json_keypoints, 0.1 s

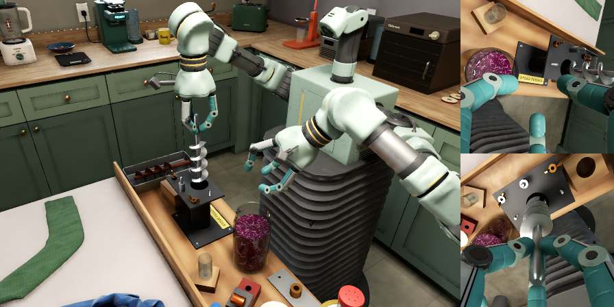R 505 -21 328, -1 1 -100, -86 -50 0, 7, tips 0 -12 146, 10 6 146, -9 5 146. L 449 168 280, 42 -49 -76, 62 -46 64, 45, tips 0 31 147, 26 -15 146, -27 -16 147. Base. Camera 841 647 725, -46 -71 -54, -84 54 1
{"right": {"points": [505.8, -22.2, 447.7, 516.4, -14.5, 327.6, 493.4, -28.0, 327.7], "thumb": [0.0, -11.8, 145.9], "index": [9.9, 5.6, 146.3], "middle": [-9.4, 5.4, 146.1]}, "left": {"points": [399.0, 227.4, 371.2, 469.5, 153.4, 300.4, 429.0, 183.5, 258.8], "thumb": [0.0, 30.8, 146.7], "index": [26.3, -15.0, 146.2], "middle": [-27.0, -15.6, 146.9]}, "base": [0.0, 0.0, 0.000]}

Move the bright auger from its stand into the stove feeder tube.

{"right": {"points": [505.9, -22.9, 430.8, 513.3, -16.8, 310.8, 496.0, -26.9, 310.9], "thumb": [0.0, 3.7, 137.1], "index": [-10.0, -5.4, 133.3], "middle": [10.3, -5.8, 132.3]}, "left": {"points": [398.6, 227.3, 371.4, 469.4, 153.2, 300.8, 428.5, 183.7, 258.7], "index": [25.6, -14.7, 146.3], "middle": [-26.7, -15.7, 147.0]}, "base": [0.1, 0.0, 0.000]}
